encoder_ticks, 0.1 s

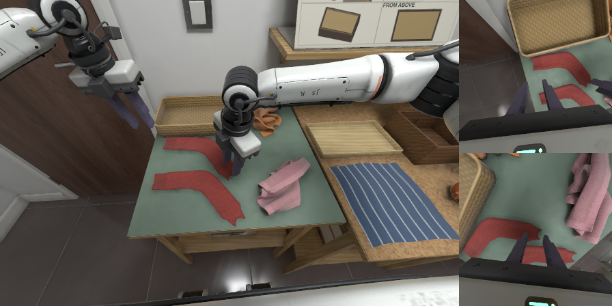R joints 96 22 -101 100 -91 77 -38, 448 -39 854, 9 5 -99, -89 -45 -10, 41. L joints 88 40 -74 84 -92 96 -143, 550 207 950, 10 -11 -99, -13 -99 10, 37. Torso joints 310. Base. Head -5 50. Camera 147 -7 1274, 64 -6 -77, -9 -100 0
3135,2294,904,3191,1012,2926,1614,41,3050,2498,1208,3006,996,3141,422,37,310,0,0,2048,1990,2618

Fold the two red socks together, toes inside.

3135,2294,905,3191,1013,2926,1614,41,3043,2493,1204,2995,990,3131,416,37,309,0,0,2048,1991,2617
